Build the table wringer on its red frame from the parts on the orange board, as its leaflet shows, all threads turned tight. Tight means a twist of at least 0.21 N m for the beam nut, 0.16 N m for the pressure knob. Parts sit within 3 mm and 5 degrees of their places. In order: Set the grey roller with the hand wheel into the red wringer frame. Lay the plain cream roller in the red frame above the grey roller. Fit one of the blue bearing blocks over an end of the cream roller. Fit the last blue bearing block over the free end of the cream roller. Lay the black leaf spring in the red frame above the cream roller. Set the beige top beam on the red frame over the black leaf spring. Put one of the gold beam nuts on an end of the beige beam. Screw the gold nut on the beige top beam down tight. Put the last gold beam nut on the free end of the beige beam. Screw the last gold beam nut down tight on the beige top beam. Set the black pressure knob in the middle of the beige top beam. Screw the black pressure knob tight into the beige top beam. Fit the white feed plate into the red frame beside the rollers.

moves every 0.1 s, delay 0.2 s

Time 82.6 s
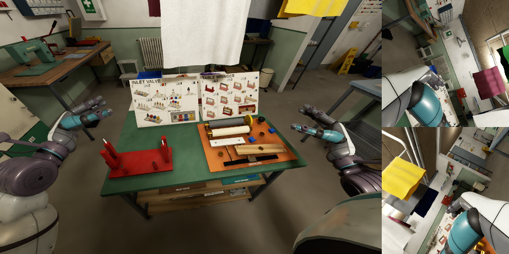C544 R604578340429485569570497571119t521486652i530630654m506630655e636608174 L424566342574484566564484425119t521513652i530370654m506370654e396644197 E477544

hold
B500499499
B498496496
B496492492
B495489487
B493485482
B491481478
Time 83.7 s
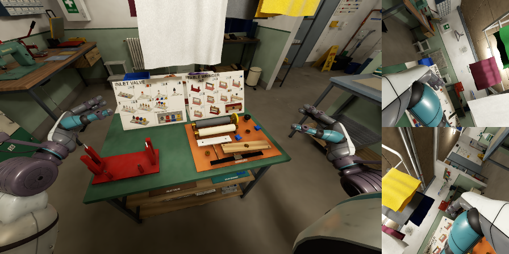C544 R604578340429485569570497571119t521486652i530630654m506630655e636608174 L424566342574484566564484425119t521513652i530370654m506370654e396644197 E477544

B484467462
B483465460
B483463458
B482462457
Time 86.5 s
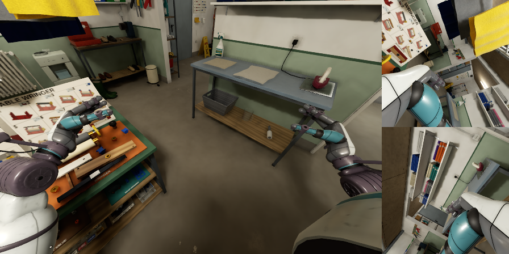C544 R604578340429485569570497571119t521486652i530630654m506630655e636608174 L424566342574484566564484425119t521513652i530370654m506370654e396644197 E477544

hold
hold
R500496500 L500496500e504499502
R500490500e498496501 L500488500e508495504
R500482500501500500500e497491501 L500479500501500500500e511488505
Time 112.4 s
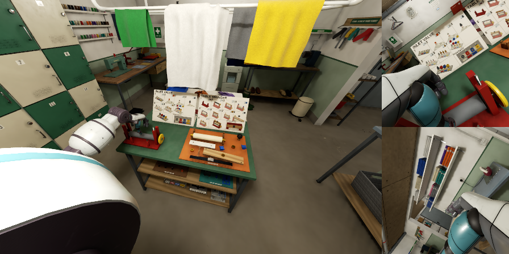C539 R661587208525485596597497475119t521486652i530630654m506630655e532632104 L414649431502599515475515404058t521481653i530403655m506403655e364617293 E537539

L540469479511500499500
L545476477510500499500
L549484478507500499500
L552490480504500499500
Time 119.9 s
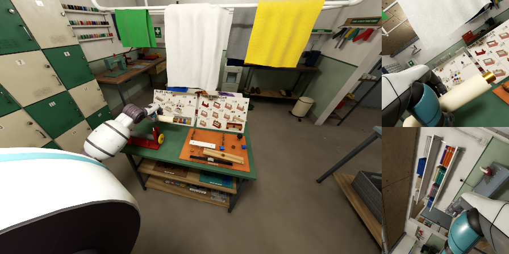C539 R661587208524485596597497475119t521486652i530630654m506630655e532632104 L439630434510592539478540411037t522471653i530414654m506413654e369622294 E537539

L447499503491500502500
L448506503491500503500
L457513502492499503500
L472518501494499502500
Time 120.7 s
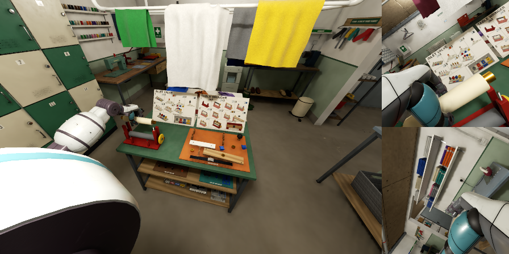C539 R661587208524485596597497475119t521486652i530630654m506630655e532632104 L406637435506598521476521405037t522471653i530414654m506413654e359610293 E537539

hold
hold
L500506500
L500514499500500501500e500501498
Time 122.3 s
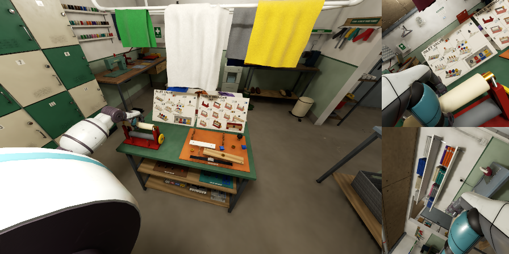C539 R661587208525485596597497475119t521486652i530630654m506630655e532632104 L406649435504598520476520405037t522471653i530414654m506413654e361613292 E537539

L500498500
hold
L500499499
L500507499
L500517499
L500525499
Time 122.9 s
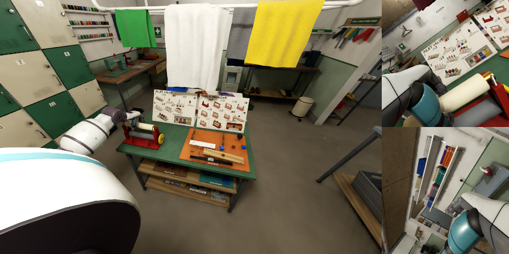C539 R661587208525485596597497475119t521486652i530630654m506630655e532632104 L406650435504598520476520405037t522471653i530414654m506413654e361613292 E537539

L500527500
L499523500
L499517499
L500507499t502475493i499515496m500508497
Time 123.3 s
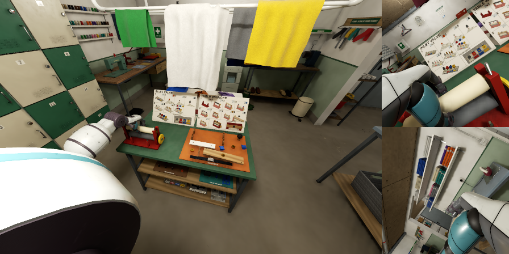C539 R661587208525485596597497475119t521486652i530630654m506630655e532632104 L406659435504598520476520405037t522471653i531414654m506413654e363616291 E537539

L500502499
hold
hold
L500500500t501487498i500508499m500504499
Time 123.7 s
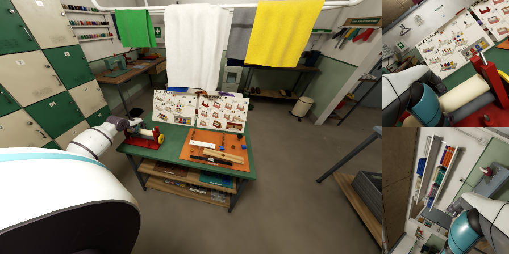C539 R661587208525485596597497475119t521486652i530630654m506630655e532632104 L406664435504598520476520405037t522471653i530414654m506413654e364618290 E537539

Lt501500500i501500500m500501500
Lt500501500i500499500m500499500
hold
Lt500500499i499499500m500499500
Lt500501500i500499500m500499500
Lt500504500i500495500m500495500
Lt500507500i500493500m500493500
Lt500505500m500495500
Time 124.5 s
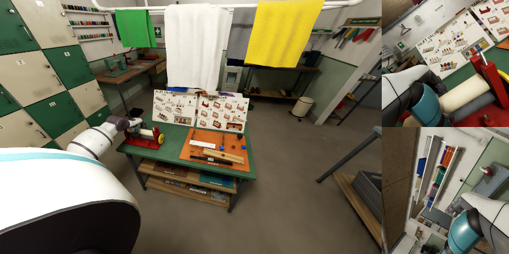C539 R661587208525485596597497475119t521486652i530630654m506630655e532632104 L406664435504598520476520405042t522474653i530412655m506411655e364618291 E537539

Li500497500
hold
hold
L500492498t500495500i500503500m500504500
L499477495t500494500i500505500m500505500
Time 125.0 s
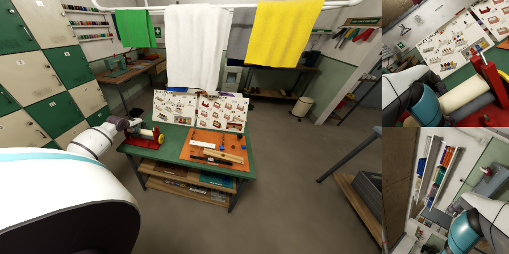C539 R661587208525485596597497475119t521486652i530630654m506630655e532632104 L406664435504598520476520405054t522479653i530405655m506405655e364618291 E537539

L501462494502499500500
L506451496505496498500i500502500m500501500
L514449496507495497500t500491499i500506499m500503499
L524451496507494496500t500501500i499500500m500501500
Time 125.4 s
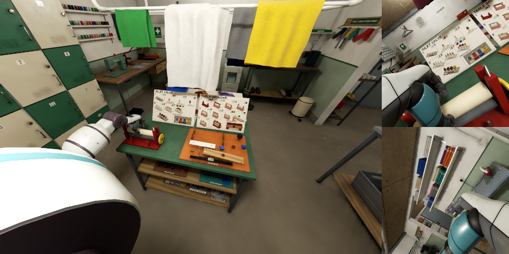C539 R661587208525485596597497475119t521486652i530630654m506630655e532632104 L406653433504597522478523405044t522474653i530410655m506410655e362616289 E537539

L534459495507494496500t500496499i500504499m500503499
L543466495507494496500t500504501i500498501m500499501
L549476494506495496500m500499500
L553482494506495496500
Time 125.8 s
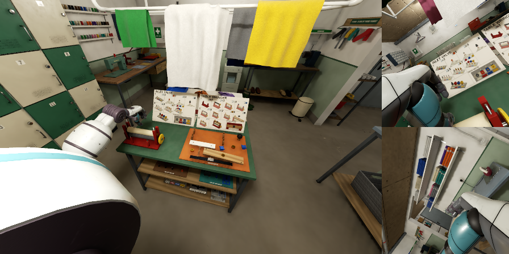C539 R661587208525485596597497475119t521486652i530630654m506630655e532632104 L420632431507594534489535407038t522470653i530413654m506412654e368623288 E537539

L555489493505495496500t500501500
L557494493505495496500
L557498494504495496500
L557501494502495497500e540524513
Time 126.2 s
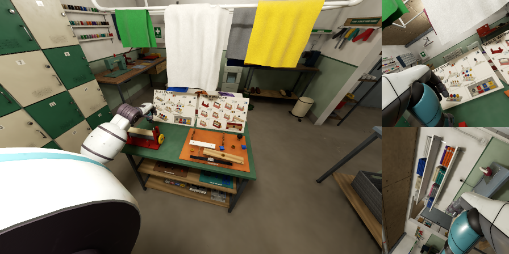C539 R661587208525485596597497475119t521486652i530630654m506630655e532632104 L442626429510590542498542409042t522473653i530411655m506411654e381634292 E537539

L557502494501495497500e541520515
L557505494499495497500e544519516
L557507494498495498500e547518516
L557508494498495498500e549517515
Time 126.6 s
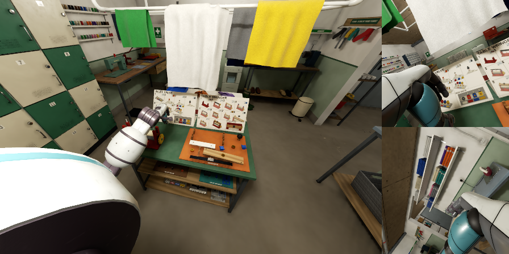C539 R661587208525485596597497475119t521486652i530630654m506630655e532633104 L463627427511589545506544410042t522473653i530411655m506411654e394641296 E537539

L557509494498495498500e550515513
L556511494498495498500e551514511
L556511494498495498500e551512509
L556513494497495498500e552510506
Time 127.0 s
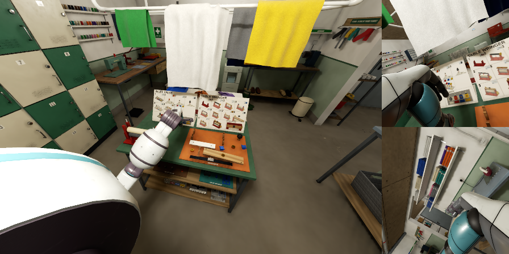C539 R661587208525485596597497475119t521486652i530630654m506630655e532632104 L487630424510590543514541410042t522473653i530411655m506411654e414648302 E537539

L555512494498495498500e552508505
L555514494498495498500e551506502
L555516494498495498500e550505501
L555514495498495498500e551502501
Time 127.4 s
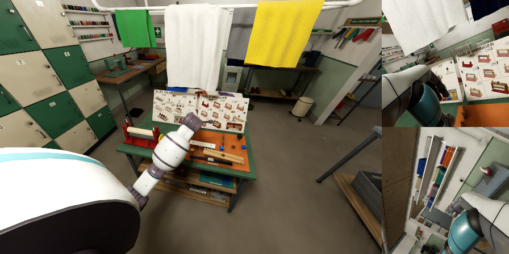C539 R661587208525485596597497475119t521486652i530630654m506630655e532632104 L512637421510591540524537410042t522473653i530411655m506411654e440654305 E537539

L555517494497495498500e550501499
L555516494497495498500e546497501
L554516495497495499500e536491512
L554517495495495500500e528485523
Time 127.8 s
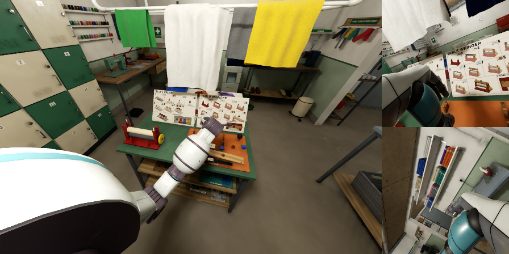C539 R661587208525485596597497475119t521486652i530630654m506630655e532632104 L535643419510592537531533411042t522473653i530411655m506411654e461654305 E537539

L553518496493495500500e525478532
L553516496492495500500e530475531
L553518496490495500500e535473528
L554519495489495500500e546475519
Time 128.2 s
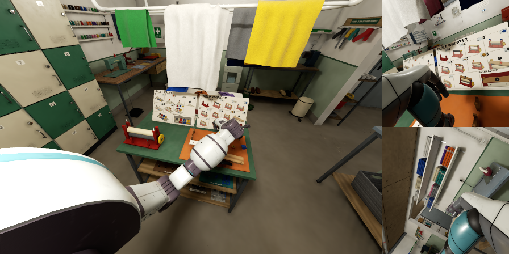C539 R661587208525485596597497475119t521486652i530630654m506630655e532633104 L555649417507595531537527411042t522473653i530411655m506411654e470648313 E537539

L553517496490494501500e554475509
L554519495489495501500
L554519496489495501500
L553519496490495502500
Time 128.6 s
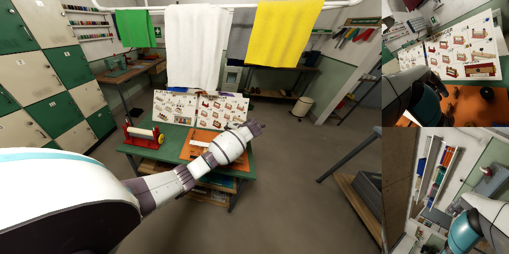C539 R661587208525485596597497475119t521486652i530630654m506630655e532633104 L577658414504598518545514412042t522473653i530411655m506411654e489638321 E537539

L547518496491495502500e552460505
L538514496493496501500e538460511
L524509499495497500500e522469512
L511503500
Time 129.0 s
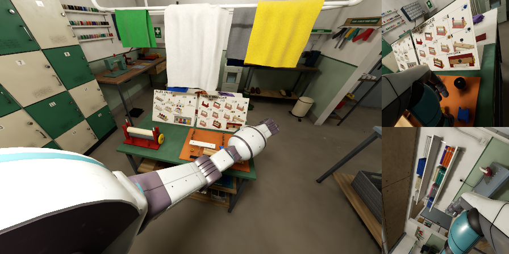C539 R661587208525485596597497475119t521486652i530630654m506630655e532632104 L598666412500600503551503414042t522473653i530411655m506411654e513622322 E537539

hold
L499500500
hold
hold
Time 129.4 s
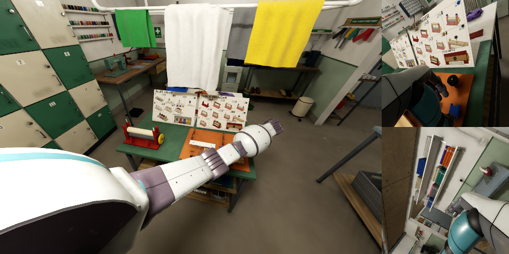C539 R661587208525485596597497475119t521486652i530630654m506630655e532632104 L602667412500600500553500415042t522473653i530411655m506411654e520614325 E537539

hold
L501501500
hold
hold
hold
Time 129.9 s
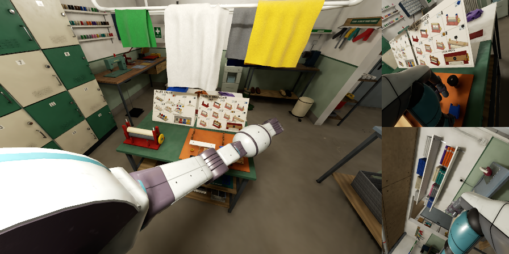C539 R661587208525485596597497475119t521486652i530630654m506630655e532632104 L603668412500600500552500415042t522473653i530411655m506411654e520614325 E537539

hold
L499500500500505500500
L499500500500511500500
L499501501500516500500
L500499501500519500500
